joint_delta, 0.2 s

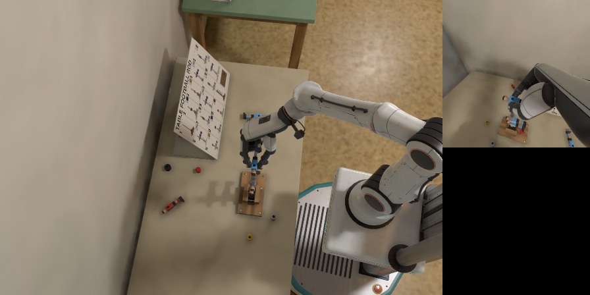R joints 32 -6 137 -101 -60 128, 468 -19 385, -4 52 -85, 100 7 0, 4, tips 22 47 176, 23 82 178, 9 64 88, -14 62 79, -31 60 72. Torso joints 589. Base. Camera 404 454 1759, 12 -34 -93, -97 -25 -4

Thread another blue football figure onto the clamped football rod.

R500503502504504491496t501509498i501492498m500500501r500500499l501500500 B500500500
